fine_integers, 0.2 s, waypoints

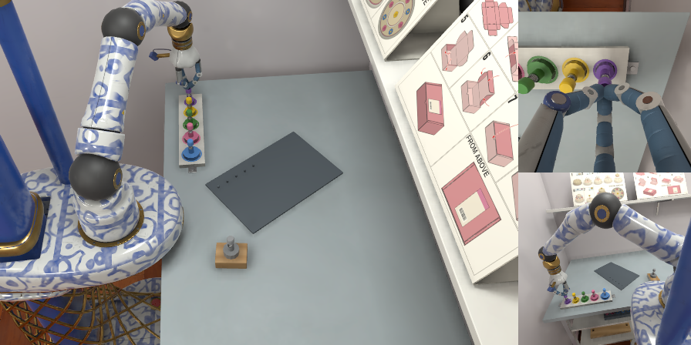R 254 535 91, 0 0 -100, 50 86 0, 0, tips 0 -8 146, 6 3 146, -6 4 147. Base. Camera 337 -819 1220, 7 65 -76, 99 -10 0
25391,53454,9143,8167,30302,-26,0,0,-800,14623,586,310,14557,-648,370,14665,0,0,0

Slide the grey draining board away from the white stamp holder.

25458,53508,9404,8163,30304,-33,0,0,-200,14323,-114,-90,14157,252,-130,14165,-3,-2,1
